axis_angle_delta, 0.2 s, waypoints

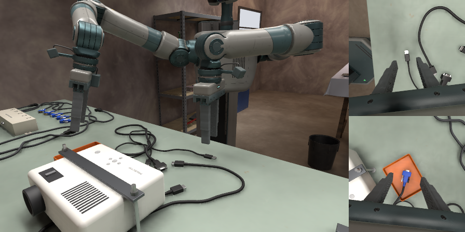R 536 -605 924, 3 -26 -96, -99 -13 0, 72. L 586 -205 874, 0 0 -100, 83 -56 0, 50. Camera 1194 -345 1137, -95 6 -30, 7 100 -4

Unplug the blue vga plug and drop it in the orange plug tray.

right position: 0.0 0.0 0.0; rotation: 0.95 0.31 0.01 0.2
left position: -0.1 -0.3 -0.5; rotation: -0.85 -0.42 -0.32 0.3
